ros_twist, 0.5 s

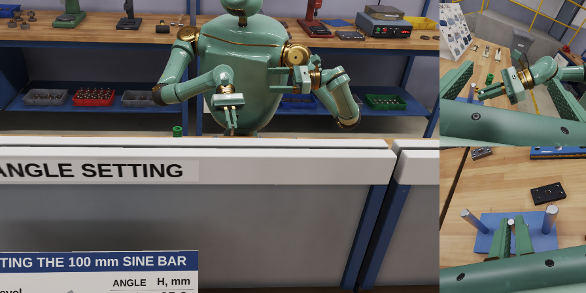R 499 122 150, 66 47 -59, 59 -81 1, 9. L 423 225 315, 33 -94 -7, -93 -33 13, 110. Base. Camera 1622 505 806, -79 -30 -53, -38 93 4

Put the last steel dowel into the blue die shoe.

right_twist: {linear: {x: 0.042, y: 0.116, z: -0.126}, angular: {x: 0.00, y: 0.00, z: 0.13}}
right_gripper: {position: 0.000}
left_twist: {linear: {x: 0.000, y: 0.001, z: 0.000}, angular: {x: 0.00, y: 0.00, z: 0.00}}
left_gripper: {position: 0.110}
cmd_vel: {linear: {x: 0.000, y: 0.000}, angular: {z: 0.000}}
